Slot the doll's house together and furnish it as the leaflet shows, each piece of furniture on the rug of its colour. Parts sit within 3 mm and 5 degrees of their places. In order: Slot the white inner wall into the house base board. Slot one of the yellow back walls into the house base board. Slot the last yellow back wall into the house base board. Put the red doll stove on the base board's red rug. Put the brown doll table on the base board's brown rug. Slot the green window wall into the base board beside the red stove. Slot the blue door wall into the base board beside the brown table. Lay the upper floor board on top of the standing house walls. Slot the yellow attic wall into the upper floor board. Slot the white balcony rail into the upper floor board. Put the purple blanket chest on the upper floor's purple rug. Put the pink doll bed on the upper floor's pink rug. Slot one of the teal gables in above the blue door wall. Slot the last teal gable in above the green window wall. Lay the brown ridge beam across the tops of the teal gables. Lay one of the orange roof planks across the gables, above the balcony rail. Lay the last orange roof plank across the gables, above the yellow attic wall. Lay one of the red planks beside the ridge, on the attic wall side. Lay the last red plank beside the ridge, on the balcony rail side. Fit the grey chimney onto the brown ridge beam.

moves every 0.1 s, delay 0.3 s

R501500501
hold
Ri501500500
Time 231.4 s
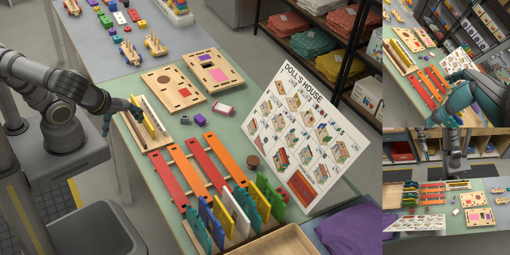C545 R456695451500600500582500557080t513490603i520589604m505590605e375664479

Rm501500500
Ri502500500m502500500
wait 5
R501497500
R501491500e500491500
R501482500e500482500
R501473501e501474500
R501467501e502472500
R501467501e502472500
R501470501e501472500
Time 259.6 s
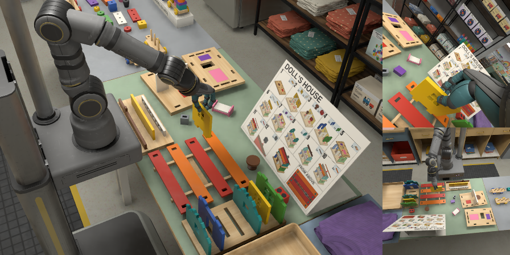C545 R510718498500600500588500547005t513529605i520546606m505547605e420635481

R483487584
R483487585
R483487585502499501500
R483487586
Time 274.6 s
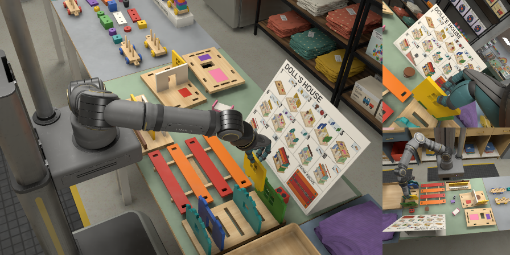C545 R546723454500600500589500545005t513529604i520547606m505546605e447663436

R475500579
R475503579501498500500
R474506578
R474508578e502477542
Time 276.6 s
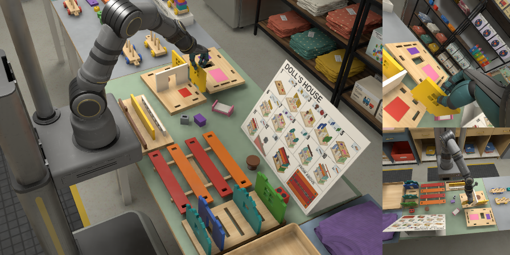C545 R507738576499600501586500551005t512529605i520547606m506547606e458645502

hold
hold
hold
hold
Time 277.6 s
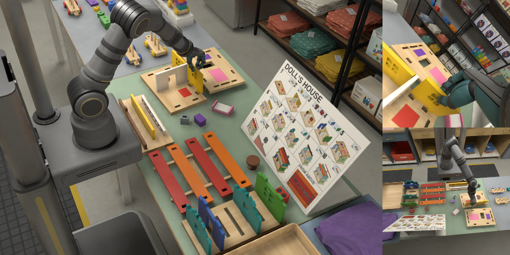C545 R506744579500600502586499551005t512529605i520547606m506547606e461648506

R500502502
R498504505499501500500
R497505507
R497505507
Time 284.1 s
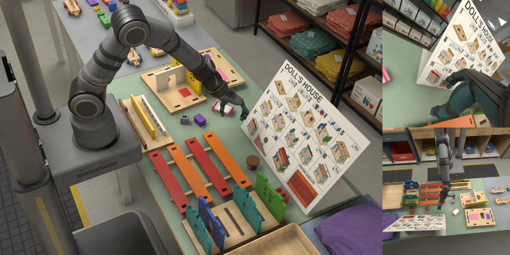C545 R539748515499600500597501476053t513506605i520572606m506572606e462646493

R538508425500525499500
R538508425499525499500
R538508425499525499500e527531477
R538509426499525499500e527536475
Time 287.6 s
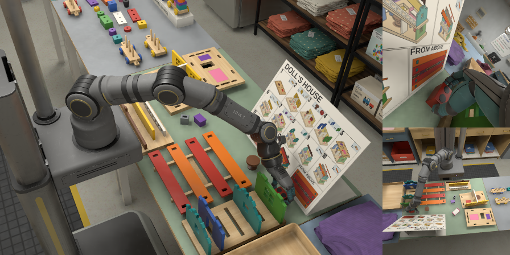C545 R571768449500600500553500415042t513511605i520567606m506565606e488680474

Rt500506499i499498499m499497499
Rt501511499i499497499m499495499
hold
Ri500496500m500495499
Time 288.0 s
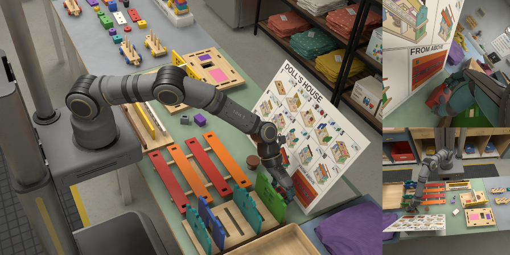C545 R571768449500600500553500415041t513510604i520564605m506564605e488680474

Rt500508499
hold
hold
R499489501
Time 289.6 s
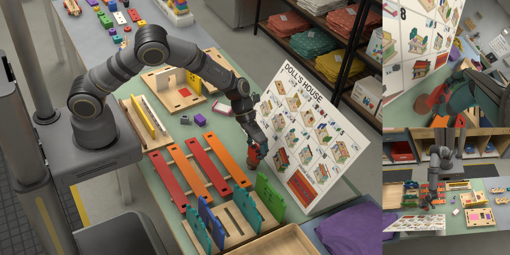C545 R552752483500600500553500415040t513511604i520564605m505563605e476657487

R456503572
R456503572
R456504572500500501500
R456503572e496508529
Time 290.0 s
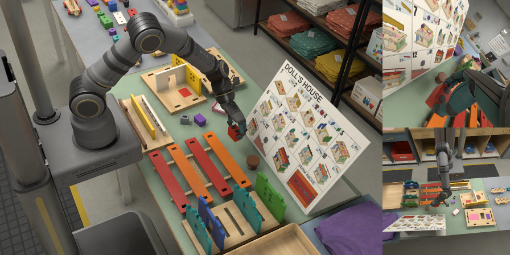C545 R536753509500600500553500415040t513511604i520564605m505563605e470653499

R456503572t499509499
R456503572
R456503572
R456503572
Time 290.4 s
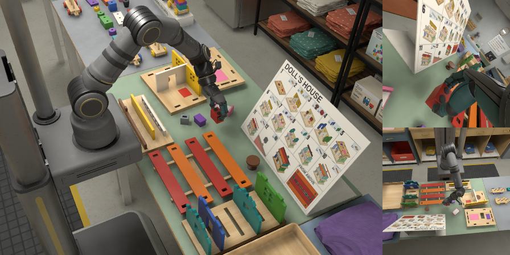C545 R523754530500600499553499415040t513511604i520564605m505563605e469654506

R457504571e494524538
R458506568500500501500e493528538
R462509561e492531537
R470514547e493530531
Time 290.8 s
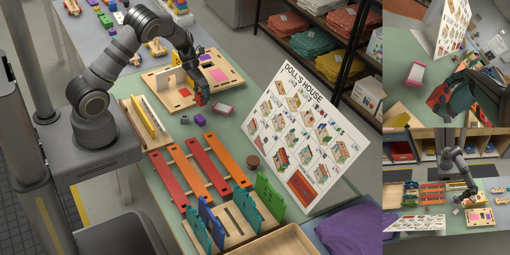C545 R509755554500600499553499415040t512511604i520564605m505564605e467659517

R480516532
R489513517
hold
hold
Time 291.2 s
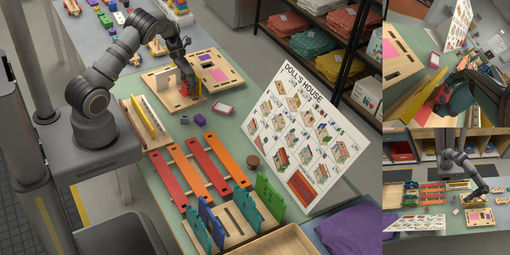C545 R497758572499600499553499415040t512511604i520564605m505564605e464668529

hold
hold
Rt501508500
hold
R501500499
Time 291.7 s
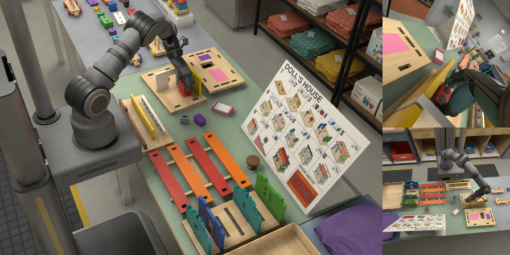C545 R495761576499600499553500415040t512511604i520564605m505564605e464672532

hold
hold
R501500499
R501502499
R501504498499500501500
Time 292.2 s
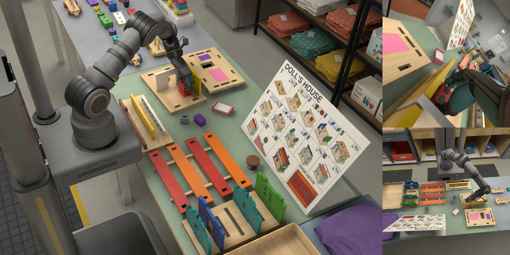C545 R495761576499600499553500415040t512511605i520564605m505563605e464672532

R501505499
R501505499499500502500
R501505499
R501504499
hold
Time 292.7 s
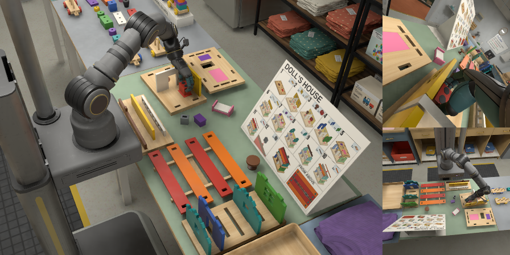C545 R496763575498600498553499415040t512511605i520564605m505563605e464674533

R500499499
hold
hold
hold
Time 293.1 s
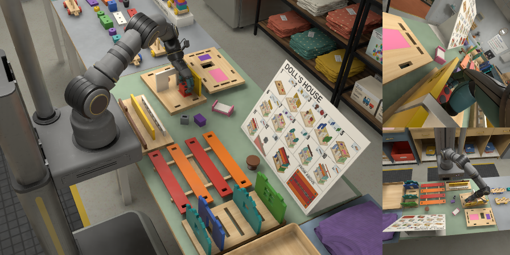C545 R496763575497600498553500415040t512511605i520564605m505563605e464674533

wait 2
Rt501507499i500497500m500496499
Rt500503500i500499500m500498500
Rt500499500i500501500m500501500
Rt500499500
Rt500498500i500502500m500502500
Rt500498500i500503500m500503500
Rt500496500i500504500m500504500
Rt500498500i500505500m500505500
Rt501500500
Rt500501500i500502500
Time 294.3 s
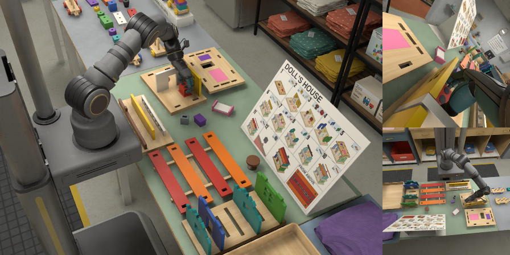C545 R495763575497600498553500415047t512508605i520567606m505567605e464674533

hold
Rt500501500
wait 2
R501489499
R503478495
R513473480
R524476461t500497500i500503500m500503500
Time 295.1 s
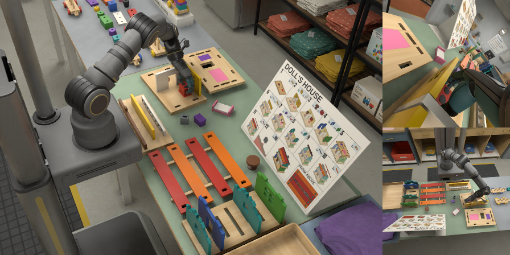C545 R495763575497600498553500415050t513508605i520571606m505570605e464674533

R535484444501500499500
R541491434501499499500e510470460
R543496429e510475460
R544498428e509479462
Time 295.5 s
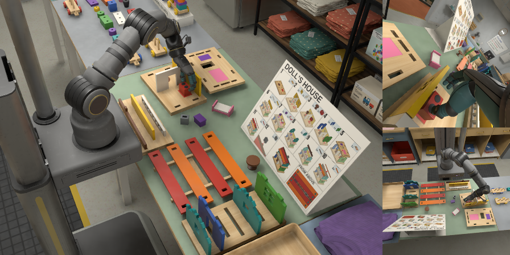C545 R500756568497600498554500416052t513507605i520572606m505572605e465665525

R544499427500499499500e507483464
R545500427
R545500427500499499500
R545500427
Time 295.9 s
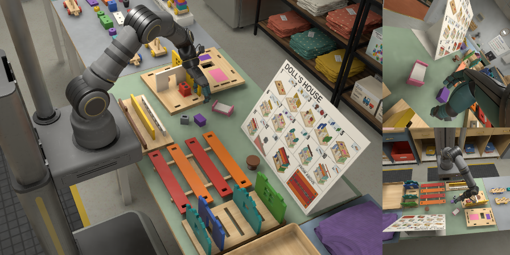C545 R514754546498600499554500416055t512505605i520573606m505573605e468657513

R544500428
R544500428500499499500
R545500428e511502470
R545500428500499499500
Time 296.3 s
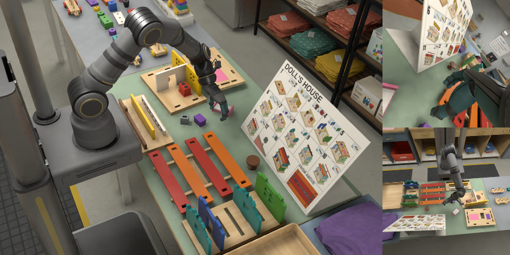C545 R529754523499600499555500417055t512505605i520573606m505573605e470655503

R543503430500499499500
R539506436
R530511451500499499500
R520515466
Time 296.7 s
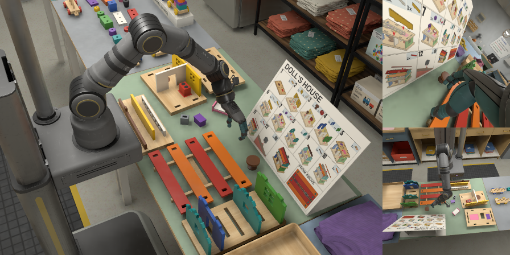C545 R543755500499600500556500417055t512505605i520573606m505573605e474656494

R511513482
R505507492
hold
hold
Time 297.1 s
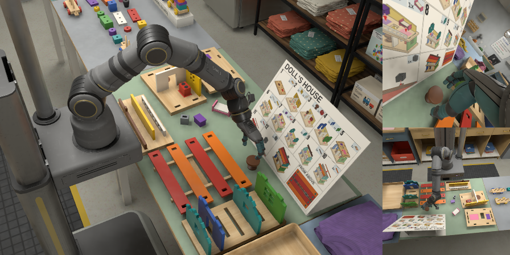C545 R552758484500600500557500418055t512505605i520573606m505573605e478660489

hold
hold
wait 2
R500500501
hold
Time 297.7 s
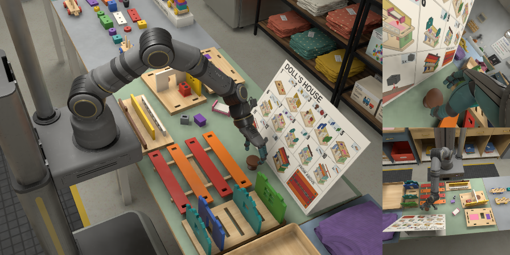C545 R553760483500600500557500418055t512505605i520573606m505573605e479661489

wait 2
R500507500
R500514500
R500519500
R500519500
R500513500
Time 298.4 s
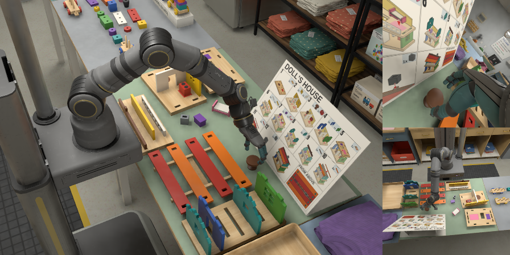C545 R553761484500600500557500418055t512505605i520573606m505573605e479662490

hold
R500502500501500500500
Rt500502500i500498500m500497500
Rt500504500i500496500m500495500
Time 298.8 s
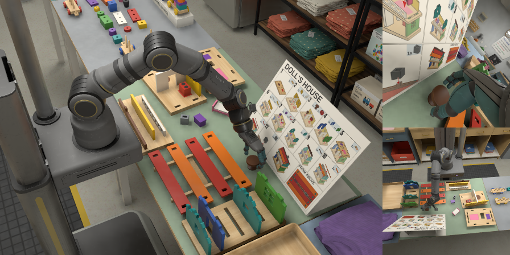C545 R553766484500600500557500418055t512505605i520573606m505573605e481664490

Rm500495500
Rt500504500i500496500m500495500
Rt500504500i500496500m500495500
Rt500504500i500496500m500495500
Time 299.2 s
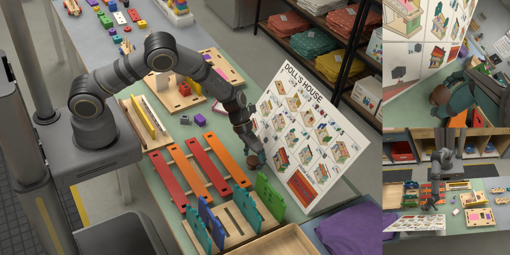C545 R553766484500600500557500418052t513506605i520572606m505571605e481665490

Rt500504500i500495500m500495500
Rt500499500i500495500m500499500
Ri500494500
Rt500501500i500499500m500498500
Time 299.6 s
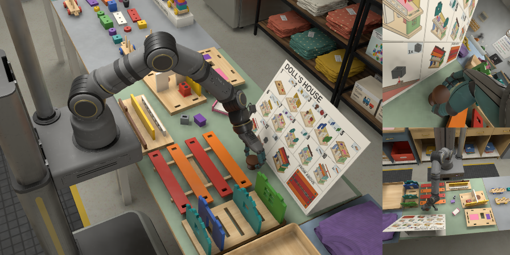C545 R553766484500600501557500418043t513510605i520567606m505566605e481664490

Rt500507499i499499499m500496499
Rt501511499i499498499m500495499
hold
Ri500495500m500495499
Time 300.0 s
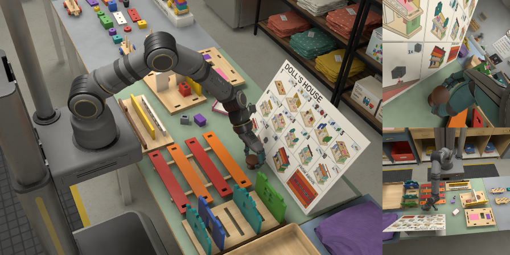C545 R553766484500600501557500418042t513509605i520563606m505564606e481664490

hold
Rt500509499
hold
hold
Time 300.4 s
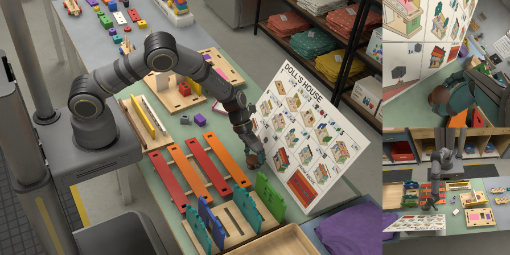C545 R553766484500600501557500418040t513511605i520563605m505564606e481664490

R497491503500499500500
R493482509500497500500
R483474524500494500500e482477503
R473472539500490500500e476472507
R464474552500487500500e472470512
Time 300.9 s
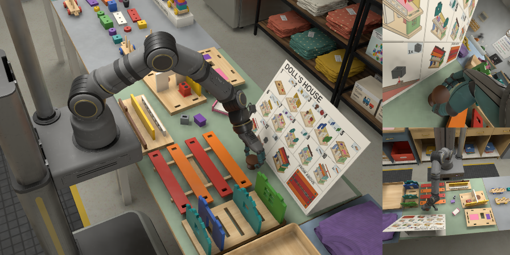C545 R553766484500600501557500418039t513511604i520563606m505564606e481664490

R458476560500485500500e470471515
R454479564499484501500e470474516
R453480565499484501500e470478515
R452480566500484501500e471481514
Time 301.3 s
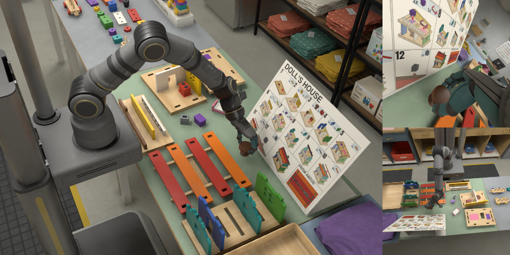C545 R544757497500600501566500425039t513511604i520563606m505564606e472653494

R453480566500484500500e472484513
R453480566500484500500
R453480566500483500500
R453480565500483501500
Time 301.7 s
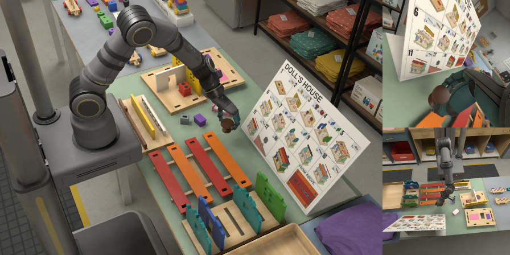C545 R529750518500600500578500438039t513511604i520563606m505564606e462647499

R453480565500483501500
R453481566500484501500
R453480566500484500500
R453480566500484500500
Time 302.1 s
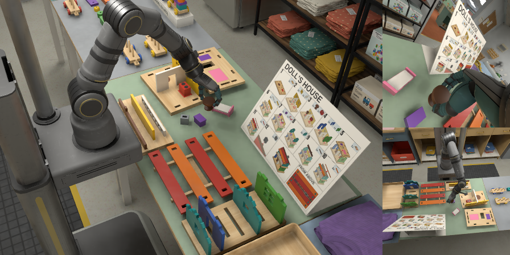C545 R514744539500600500589499454039t513511604i520563606m505564606e455643503

R453480566500483500500e495504516
R453482566500483501500
R453483566500483501500
R452489566500483500500
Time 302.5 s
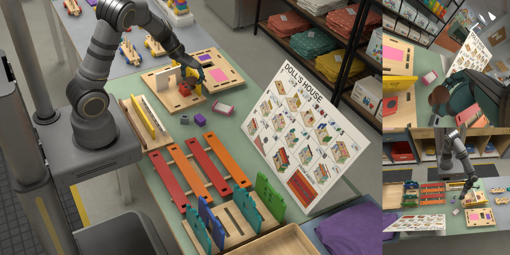C545 R498737561501600499595499470039t513511604i520563606m505564606e451644508

R453497565501484500500
R460518555501486500500
R470540542501489500500
R483557525e509533535
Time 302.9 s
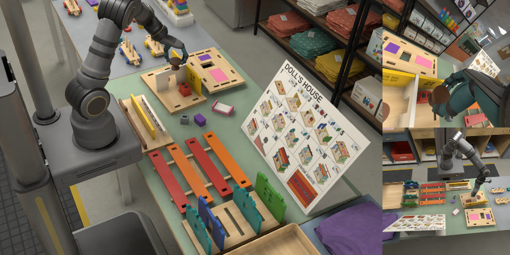C545 R483732583501600499599499489039t513511604i520563606m505564606e451648516

R492564512
R497557503
R499544500
R500527499
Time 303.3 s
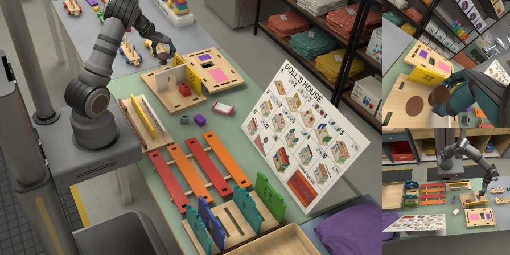C545 R474742595501600499600499500039t513511604i520563606m505564606e452655526

hold
hold
hold
hold
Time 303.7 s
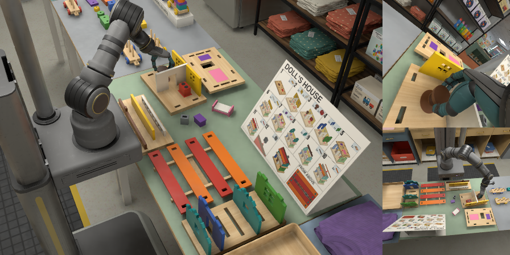C545 R473758597501600500600499501039t513511604i520563606m505564606e454663532

hold
hold
R501499499
R501499498
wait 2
R501499499
hold
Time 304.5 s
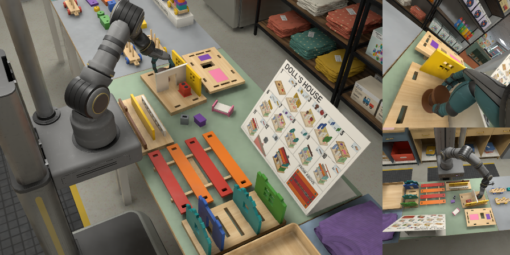C545 R473759596501600500600499501039t513511604i520563606m505564606e454663533

hold
R501500499
R501502499
R501504500500500501500
R501505500
R501505500
R501505499
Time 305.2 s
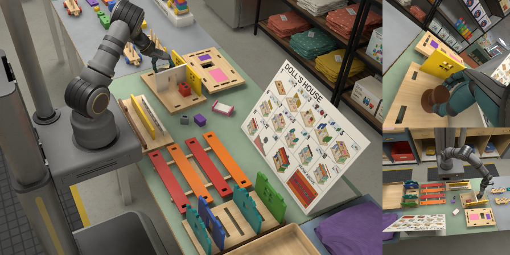C545 R473760596501600500600499501039t513511604i520563606m505564606e454663533

R501504499t502509499i499496499
hold
hold
hold
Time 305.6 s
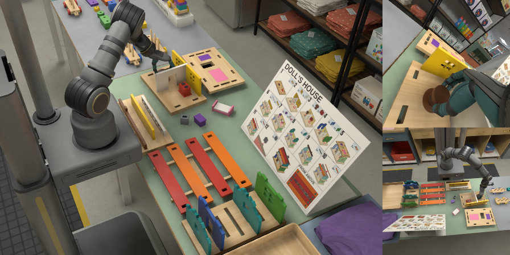C545 R473762596500600500600500501039t513511604i520563606m505564606e454665533

hold
Rt500507500i500497500m500496499
Rt500502500i500499500m500499500
Rt500499500i500501500m500501500
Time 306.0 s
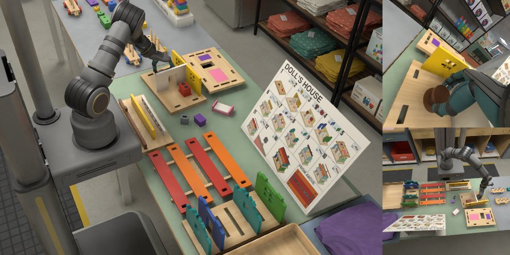C545 R473762596500600500600500501043t514509605i520565606m505565606e454665533

Rt500499500i500501500m500502500
Rt500498500i500502500m500502500
Rt500498500i500503500m500503500
Rt500495500i500507500m500507500
Rt500497500
Rt499499500
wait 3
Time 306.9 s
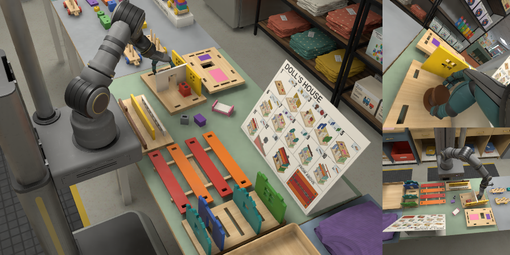C545 R473762596500600500600500501053t513506605i520571606m505572606e454665533

R500488499
R500474499
R501456499
R504445494
R515449475500498500500e498465463
R526461454499496500500t500503500i500498500m500497500
